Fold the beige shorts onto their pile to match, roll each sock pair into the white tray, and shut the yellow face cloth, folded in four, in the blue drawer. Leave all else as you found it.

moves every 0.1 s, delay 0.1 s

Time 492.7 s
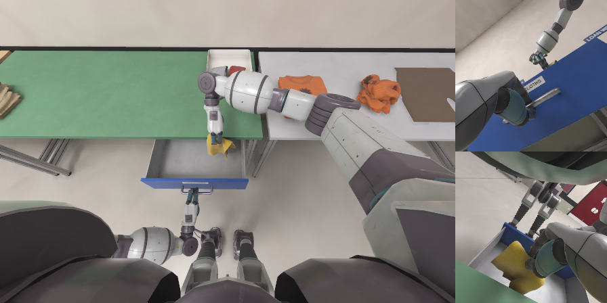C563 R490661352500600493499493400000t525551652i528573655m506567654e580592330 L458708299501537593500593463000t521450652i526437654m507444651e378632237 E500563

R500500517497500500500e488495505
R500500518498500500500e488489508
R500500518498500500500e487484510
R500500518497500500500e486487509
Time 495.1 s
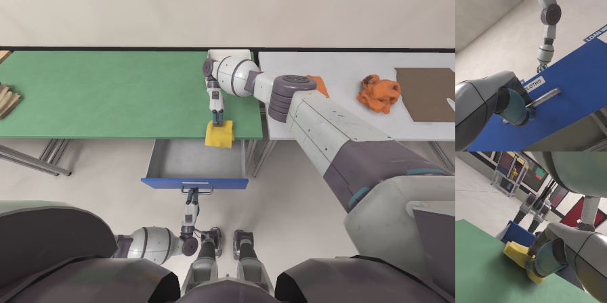C563 R490665379500597474499474403000t526551652i530573655m506568654e548582337 L458708299501537593500593463000t521450652i526437654m507444651e378632237 E500563

hold
R500500501 Lt504473488i502518492m500504498
R500501502 Lt502487496i501508497m500502499
R500502502 Lt500501500i501500500m500499500
R500502502 Li501500500
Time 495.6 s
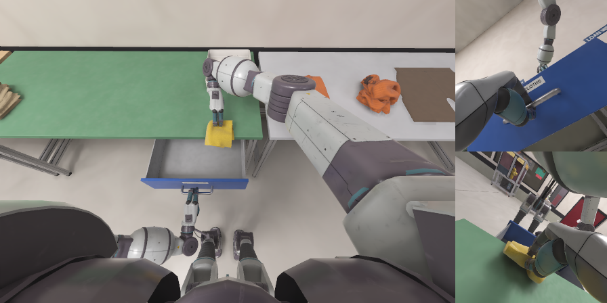C563 R490665380500597474499474403000t526551652i530573655m506568654e547582337 L458708299501537593500593463000t521451652i526436654m507444651e378632237 E500563

R500502503
R500501503
R500501503 Lt500502500i500496500m500493502
R500501503 Li501496500m500491502
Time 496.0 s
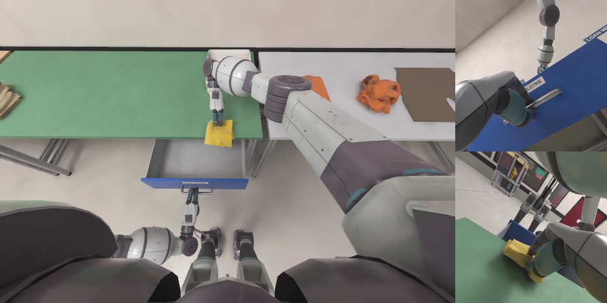C563 R490666381500597474499474403000t526551652i530573655m506568654e544583337 L458708299501537593500593463000t521453653i527435654m507443651e378632237 E500563

Lt500505500i502493500m499490501
Lt500509500i502491500m499488501
Lt500511501i501489501m499487502
Lt500511501i501489501m500486502
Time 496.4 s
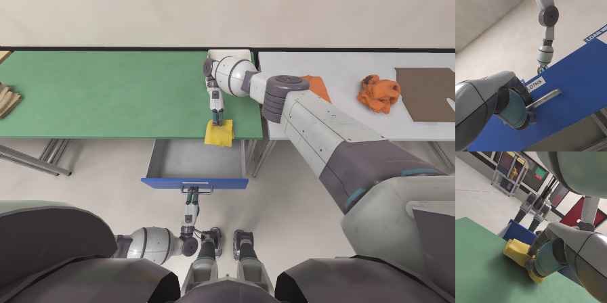C563 R490666381500597474499474403000t526551652i530573655m506568654e543582337 L458708298501537593500593463013t521460653i529426654m506428653e378632237 E500563

Lt500510500i501490500m500488501
R500500500
Lt500502500i500496500
Li500497500
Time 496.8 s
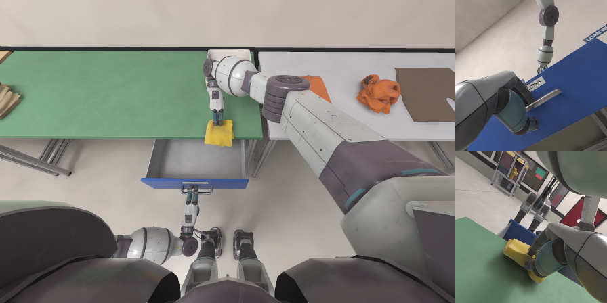C563 R490666381500597474499474403000t526551652i530573655m506568654e543582337 L458708298501537593500593463036t521471653i530416654m506414655e378632237 E500563

Li500497500
hold
Li500497501
L499500500t500501500i500496501m500498500
L496499496500501500500t500502500i500495501
L493498491499503500500i500495501
L491497487498504500500i500498500
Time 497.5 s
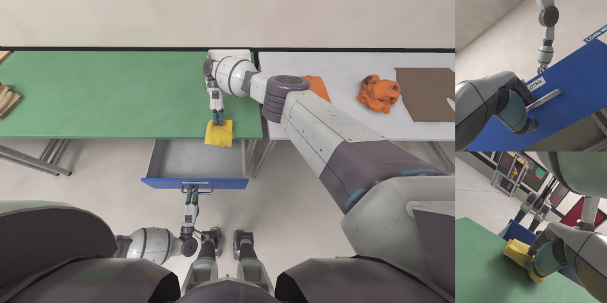C563 R490666381500597474499474403000t526551652i530573655m506568654e543582337 L458708298502537593499593463039t521471653i530412655m506412655e377632237 E500563

L490496486499505500500i500501500
L490494487499506500500
L489493489498506500500t500501500m500499500
L491490493497505500500t500503500i500499500m500497500
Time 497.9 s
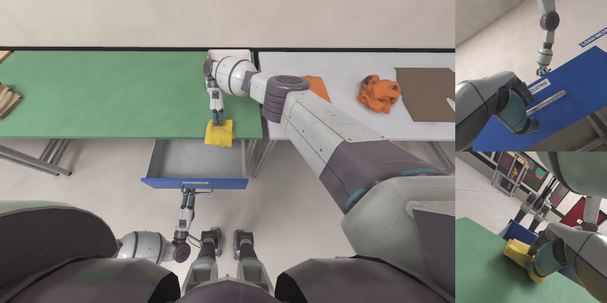C563 R490666381500597474499474403000t526551652i530573655m506568654e543582337 L454706292508539592497592461041t521472653i530411655m506412655e371627236 E500563

L492487495497504501500
L493482497496504501500
L493478498495504501500
L494473499494503501500e476473505
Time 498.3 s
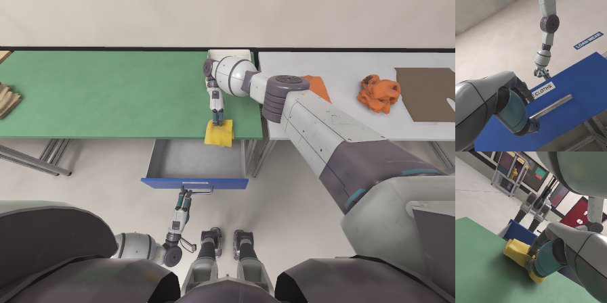C563 R490666381500597474499474403000t526551652i530573655m506568654e543582337 L451701290513544589493590456045t521475653i530410655m506409655e363620236 E500563

L494470498494503500500
L495468499494503500500
L497468500495503501500i500499500
L500468502495502501500t501502500i500497500m500498500
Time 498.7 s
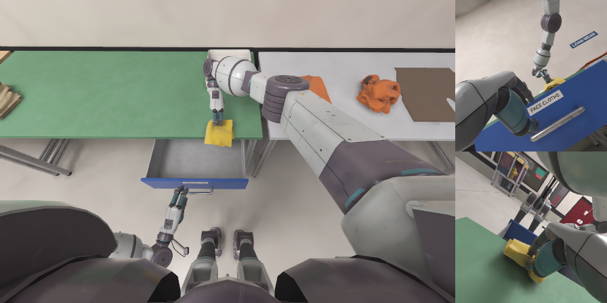C563 R490666381500597474499474403000t526551652i530573655m506568654e543582337 L448689289516553583490585448045t521475653i530410655m506409655e353607237 E500563

L502468504495501500500
L507467510496499500500
L512467515497498501500t500501500e493488506
L516468519496498501500e497493509
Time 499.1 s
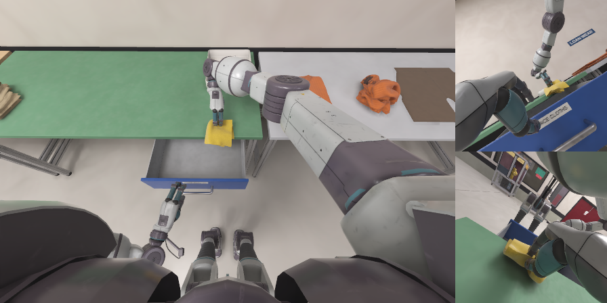C563 R490666381500597474499474403000t526551652i530573655m506568654e543582337 L449676291516559579489581442049t522476653i530407655m506407655e346598237 E500563

L518471522496498500500
L520478523496498500500
L520485523497498501500
L519492523498497501500
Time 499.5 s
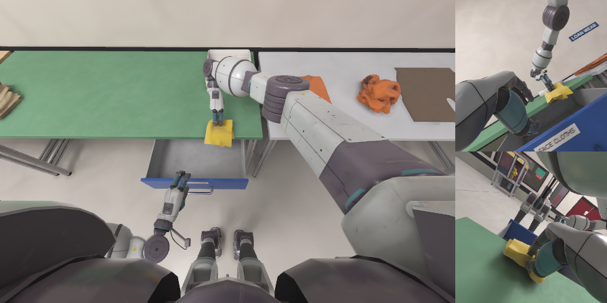C563 R490666381500597474499474403000t526551652i530573655m506568654e543582337 L457664299512564576490577437050t522477653i530407655m506407655e345596240 E500563

L518497523499497500500
L519499523499497499500e515519514
L519500524500497500500e517520516
L519500525500496500500e518520515
